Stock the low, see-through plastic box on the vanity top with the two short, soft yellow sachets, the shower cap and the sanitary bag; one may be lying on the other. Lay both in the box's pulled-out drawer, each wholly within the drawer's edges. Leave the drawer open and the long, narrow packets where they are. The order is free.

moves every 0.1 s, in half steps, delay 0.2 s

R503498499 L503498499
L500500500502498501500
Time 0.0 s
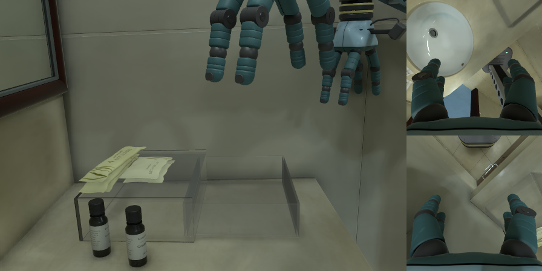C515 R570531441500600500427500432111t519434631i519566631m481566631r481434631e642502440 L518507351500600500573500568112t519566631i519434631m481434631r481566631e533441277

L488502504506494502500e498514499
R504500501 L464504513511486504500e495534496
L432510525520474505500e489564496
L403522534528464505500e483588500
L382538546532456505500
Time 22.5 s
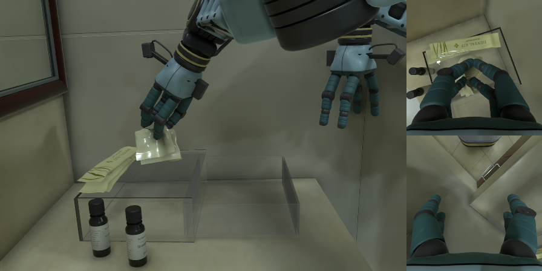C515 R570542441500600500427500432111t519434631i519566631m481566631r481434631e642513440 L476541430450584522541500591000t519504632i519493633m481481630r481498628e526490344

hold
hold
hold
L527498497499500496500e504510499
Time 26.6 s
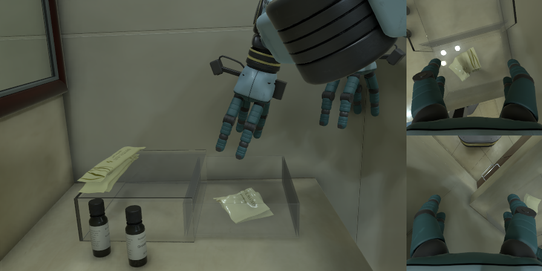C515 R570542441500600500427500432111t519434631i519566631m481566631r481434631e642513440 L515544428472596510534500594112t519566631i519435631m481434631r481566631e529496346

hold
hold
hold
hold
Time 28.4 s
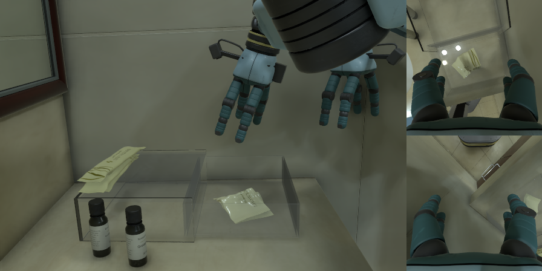C515 R570542441500600500427500432111t519434631i519566631m481566631r481434631e642513440 L515541428472596510534500594112t519566631i519435631m481434631r481566631e529495346

hold
hold
hold
hold
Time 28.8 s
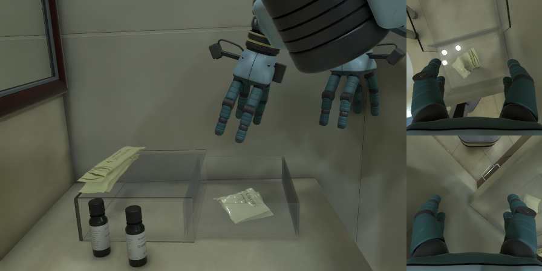C515 R570542441500600500427500432111t519434631i519566631m481566631r481434631e642513440 L515541428472596510534500594112t519566631i519435631m481434631r481566631e529495346

done
